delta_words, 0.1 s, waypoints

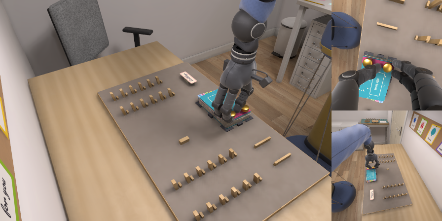R 181 499 548, 0 100 0, -76 0 -65, 28, tips 0 -26 177, 15 25 178, -15 24 178. Base. Camera 571, -2 67 75, 100 3 0

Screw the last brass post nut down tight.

R up 1 open 1t500501500i500499500m500500500 B500500501
